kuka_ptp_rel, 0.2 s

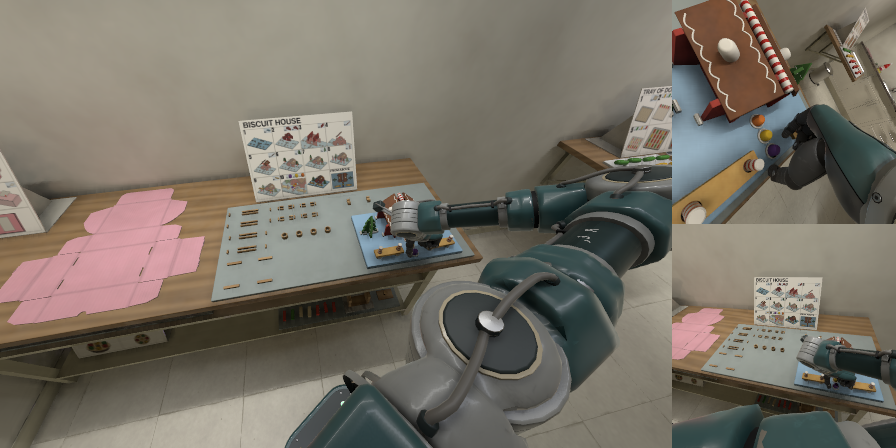R joints 78 105 -113 125 42 -86 123, 232 -512 55, -14 1 -99, -5 -100 0, 29, tips 15 17 124, 15 78 125, 6 43 74, -10 40 66, -21 39 59. Torso joints 708. Base. Head -43 49. Camera 108 -59 627, 48 -45 -75, -68 -73 0

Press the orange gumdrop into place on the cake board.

PTP_REL {A1 0.94, A2 2.38, A3 3.77, A4 1.97, A5 2.34, A6 -3.10, A7 -2.32}
GRIP(31.3)
